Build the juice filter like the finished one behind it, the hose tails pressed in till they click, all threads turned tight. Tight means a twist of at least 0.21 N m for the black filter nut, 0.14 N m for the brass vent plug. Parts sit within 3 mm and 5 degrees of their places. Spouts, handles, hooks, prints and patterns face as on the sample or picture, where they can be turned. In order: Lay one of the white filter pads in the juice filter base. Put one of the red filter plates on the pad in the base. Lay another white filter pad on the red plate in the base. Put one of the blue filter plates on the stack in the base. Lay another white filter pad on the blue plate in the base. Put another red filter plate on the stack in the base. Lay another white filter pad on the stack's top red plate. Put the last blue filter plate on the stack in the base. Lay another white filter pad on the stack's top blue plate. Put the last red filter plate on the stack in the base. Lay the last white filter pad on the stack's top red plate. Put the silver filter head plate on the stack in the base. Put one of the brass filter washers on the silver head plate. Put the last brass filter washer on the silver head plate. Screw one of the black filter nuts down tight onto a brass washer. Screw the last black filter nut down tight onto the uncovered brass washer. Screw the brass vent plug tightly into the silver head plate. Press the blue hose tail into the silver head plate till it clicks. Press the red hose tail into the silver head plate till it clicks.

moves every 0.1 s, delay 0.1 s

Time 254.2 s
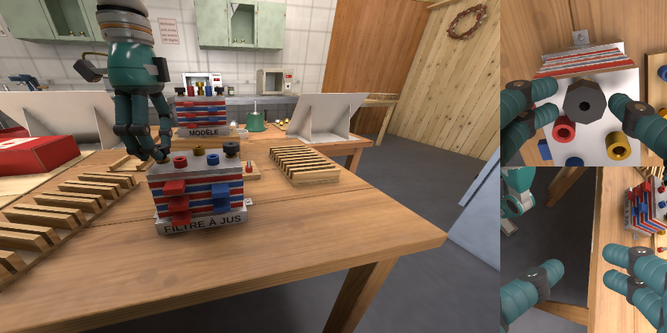C527 R573491244430567524472443577030t500476645i512523647m488523646e615510184 L462523322500600500491500600038t500528645i512472647m488473647e396433300 E528527

L499500500500445500500e501498498
L500501500500445500500
L500501500499446500500t500497500i500504500m500504500
L500500500500454500500t500496500i500505500m500505500e500497499
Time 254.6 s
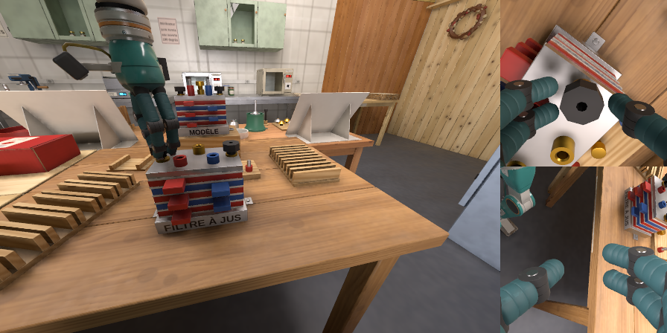C527 R573490244430567524472443577030t500476645i512523647m488523646e616510185 L461522322500600500421499562038t500528645i512472647m488473647e396432300 E528527

L499501500500464500500i500505500m500505500
L500501500500480500500t500496501i500505500m500505500
Lt500496500i500505500m500505500
L500500500500499500500t500496500m500499500
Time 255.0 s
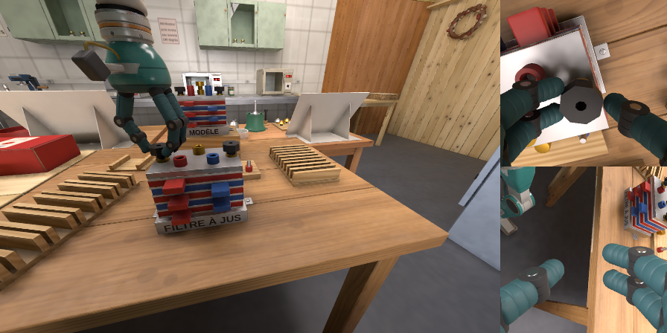C527 R573490244430567524472443577030t500476645i512523647m488523646e616510184 L461522322500600500401499514029t500524645i512478647m488478647e397432300 E528527

Lt500493498i500505499m500505499
L500500500500504500500t500480492i500514494m500516494
L500500500500522500500t500478490i500517493m500519493
L501500500500542500500t500481492i500515494m500517494
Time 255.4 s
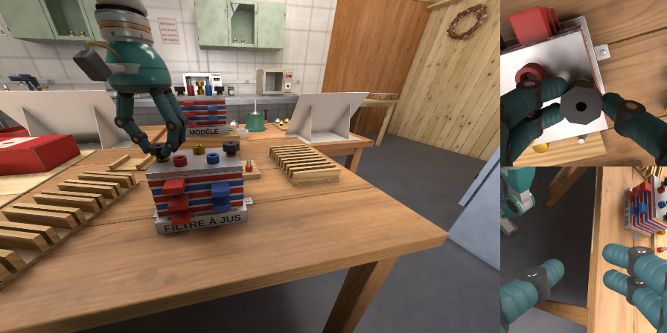C527 R573490244430567524472443577030t500476645i512523647m488523646e616510184 L461522322500600500401499515024t500521645i512480646m488479647e397432300 E528527

L501500500500553500500i500515495e500500500
L501500500500556500500
L501500499501556500500t500480492m500517494
L501500499501557500500t500479491i500516495m500518494e499499499
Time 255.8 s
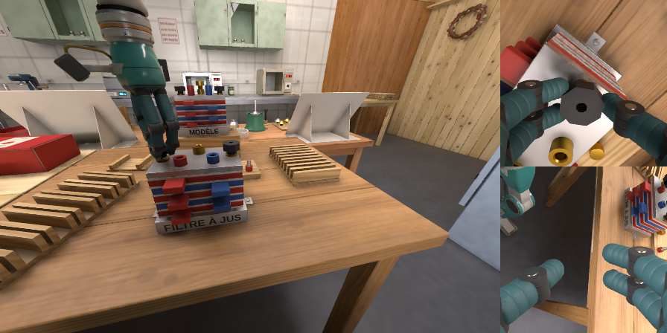C527 R573490244430567524472443577030t500476645i512523647m488523646e616510185 L461522323500600500434500575023t500521645i512481646m488480646e396433300 E528527

L501500499500557500500t500476490i500518494m500520493
L501500498500557500500t500474488i500519493m500521492
L500500498500556500500
L500500498501557500500t500475489i500517493m500520493e500500499
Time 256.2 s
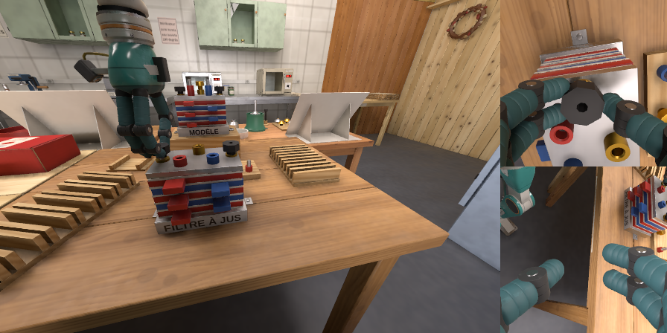C527 R573490244430567524472443577030t500476645i512523647m488523646e616510184 L462523323500600500501500600023t500521645i512482646m488480646e396433300 E528527

L500500498501557501500
L500500497500557501500t500477490i500516494m500519493
L499500497500557500500
L499500497500557500500m500518493
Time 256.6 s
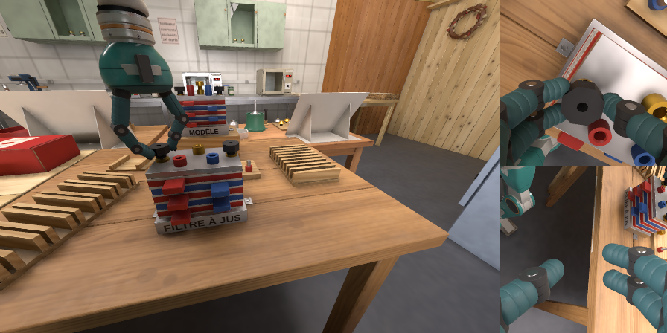C527 R573490244430567524472443577030t500476645i512523647m488523646e616510184 L462523322500600501581500558023t500521645i512482646m488481646e396434300 E528527

L498500497500557500500e499500498
L498500498500557500500t500478491i500515495m500517494
L498500498500556500500
L497500498500556501500
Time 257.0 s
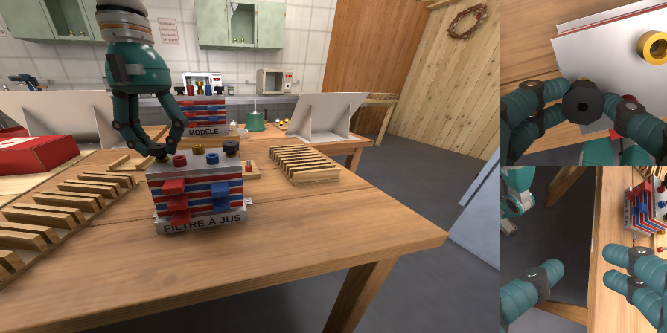C527 R573490244430567524472443577030t500476645i512523647m488523646e615510184 L462523322500600500598500479023t500521645i512482646m488481646e395435300 E528527

L497500498500557501500e499500498
L497500499500557500500t500478491m500516494
L497500499500557500500
L497500499500557500500e498501498
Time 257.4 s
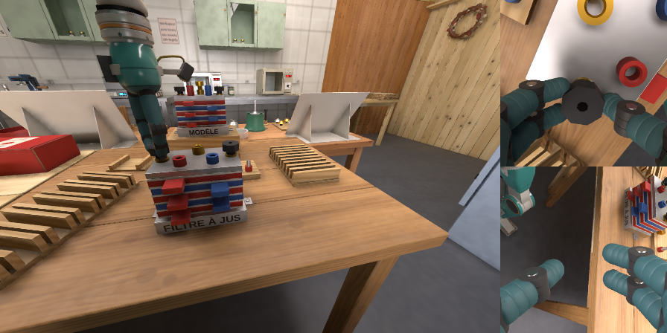C527 R573490244430567524472443577030t500476645i512523647m488523646e615510184 L462523322500600500550500414023t500521645i512482646m488480646e395435300 E528527

L497500500501557501500t500479492i500514495
L497500500501556501500
L497500501500556501500e499500499
L497500501500556500500t500480492
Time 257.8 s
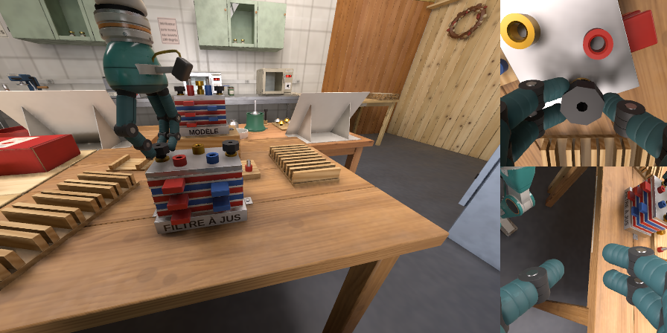C527 R573490244430567524472443577030t500476645i512523647m488523646e616510185 L461523322500600501470501405023t500521645i512481646m488480646e394436300 E528527

L498500501500551500500m500516495
L498500501500543501500t500485494i500510496m500512496
L498500501500525501500t500495499i500504499m500504499
L498500501500507500500t500501500i500499500m500499500
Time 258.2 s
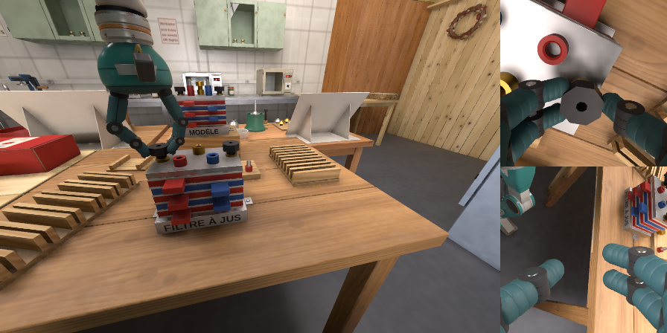C527 R573490244430567524472443577030t500476645i512523647m488523646e616510185 L461523322500600500413500450023t500521645i512481647m488480647e394436301 E528527

L499499501500493500500t500502500i500498500m500498500
L499499501500483500500t500503500i500498500m500498500e501498498
L499499500500467500500t500504500i500497500m500497500
L499498500500452500500t500505500i500494500m500496500
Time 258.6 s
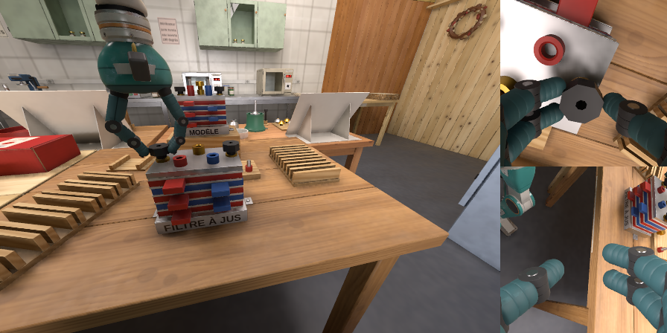C527 R573490244430567524472443577030t500476645i512523647m488523646e616510184 L461523322500600500415500447029t500524645i512478647m488477647e394436300 E528527

L499499499500446500500i500494500e500498499
L500500499500445500500
L501500499499444500500i500499500
L500501499499445500500e501499501
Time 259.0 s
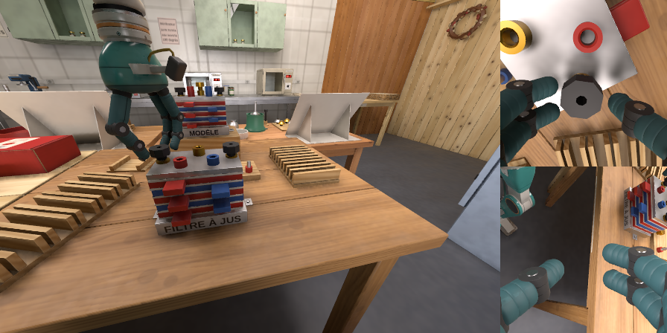C527 R573490244430567524472443577030t500476645i512523647m488523646e615510184 L461523322500600501474501403038t500528645i512472647m488473647e394436300 E528527

L500500500500445500500
L501500500500444500500
Re501500500 L501500500500444500500e501497500
L500500500500445500500
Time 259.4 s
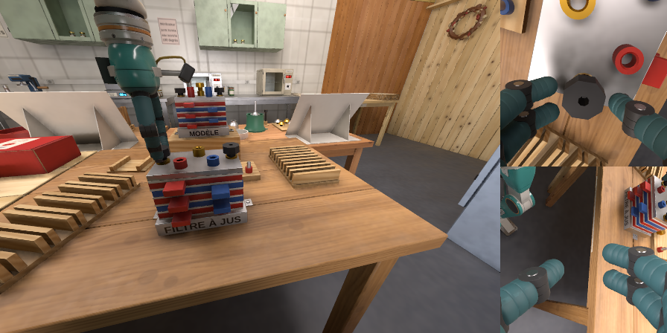C527 R573491244430567524472443577030t500476645i512523647m488523646e615510184 L461523322500600500553500415039t500528645i512472647m488473647e395436300 E528527

L501500499500445499500
L501499499500444499500e501498500
Re501502503 L500500500499444500500
L500500501499444500500e503497499
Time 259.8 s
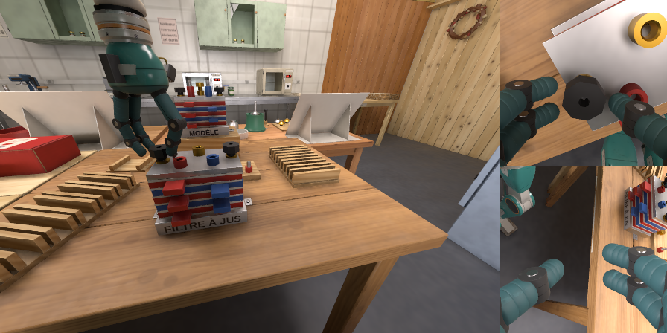C527 R573491244430567524472443577030t500476645i512523647m488523646e615510184 L461523322500600501595500470039t500528645i512472647m488473647e395435300 E528527

L500501500499444500500
L502497501501444500500
L500501500500445500500
L500500501499445500500e501498499
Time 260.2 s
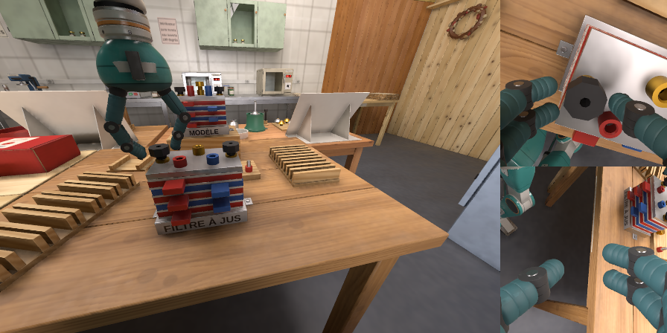C527 R573490244430567524472443577030t500476645i512523647m488523646e615510185 L462522322500600500581500558039t500528645i512472647m488473647e395434300 E528527

L500500501499445500500
L500500501500445500500
L500500500500444500500e500498499
L500500500499444500500
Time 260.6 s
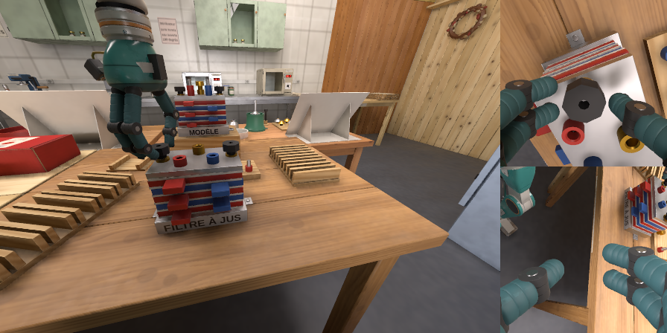C527 R573490244430567524472443577030t500476645i512523647m488523646e615510185 L461522322500600501514500599039t500528645i512472647m488473647e396433300 E528527

L500500500499444500500
L499500501500445500500e502497499
L499500501500445500500
L500501500500446500500t500496500i500505500m500505500
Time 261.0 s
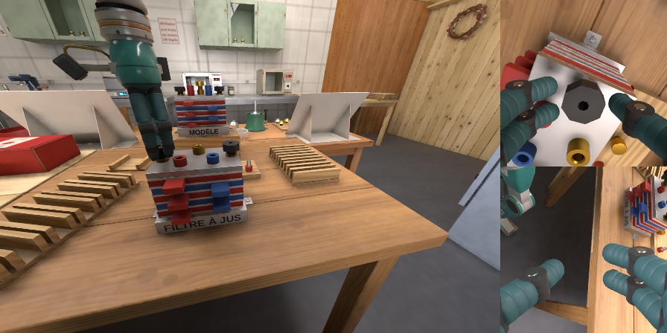C527 R573490244430567524472443577030t500476645i512523647m488523646e615510185 L461522322500600500445500583039t500528645i512472647m488473647e396433300 E528527

L500502500499453500500t500495500i500506500m500506500
L500501500499464500500t500495500i500506500m500506500
L499501500500479500500t500495500i500506500m500505500
Lt500498500i500502499m500501499
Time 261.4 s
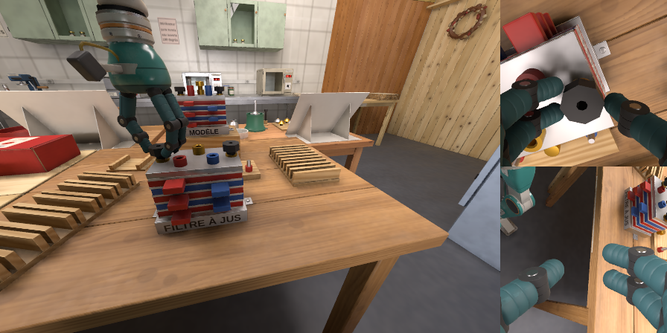C527 R573490244430567524472443577030t500476645i512523647m488523646e615510185 L461523322500600500402500520029t500524645i512477647m488478647e396432300 E528527

Lt500490497i500508497m500509497
L500500500t500482492i500514494m500516494
L500500500500504500500t500479491i500517494m500519493
L500499500500522500500t500481492e501497499
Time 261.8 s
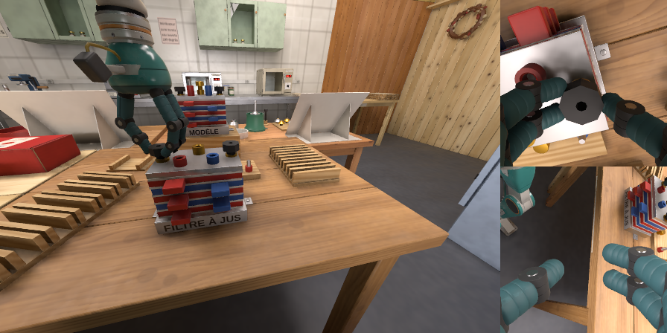C527 R573490244430567524472443577030t500476645i512523647m488523646e615510185 L461523322500600500401500514024t500521645i512480646m488479646e396433300 E528527

L500499500500542500500t500480491i500517494m500519493
L501499500500553500500t500478491i500518494m500520493
L501499499500556500500t500477489i500519493m500521492
L500499499501557500500t500476489e500500499
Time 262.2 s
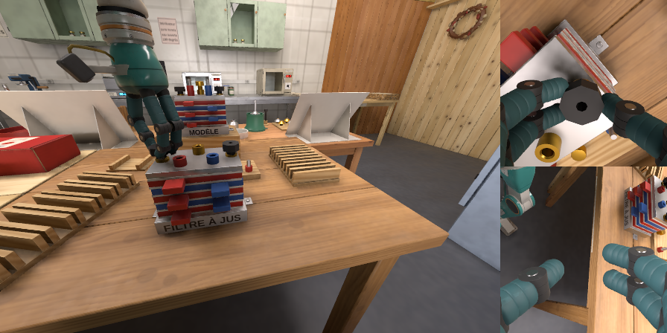C527 R573490244430567524472443577030t500476645i512523647m488523646e615510185 L461523322500600500421500561023t500520645i512481646m488480646e396433300 E528527

L500499499501556500500
L500499499500556500500i500519493
L500499498500557500500
L500499498501558500500e500499499
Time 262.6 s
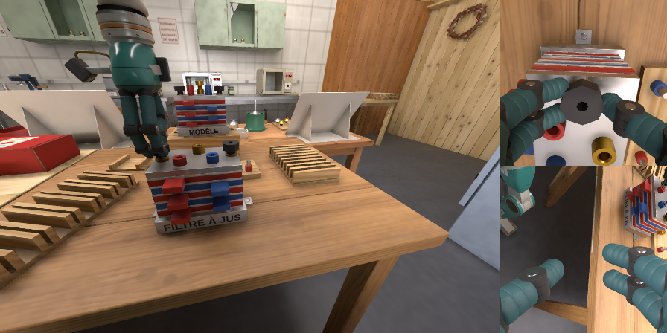C527 R573490244430567524472443577030t500476645i512523647m488523646e616510185 L461523323500600500491500600022t500520645i512481646m488481646e396433300 E528527

L500499498501557500500t500476489i500518493
L499499498500556501500i500517494m500519493
L499499498500556501500
L499499498500557500500t500477490e499501499
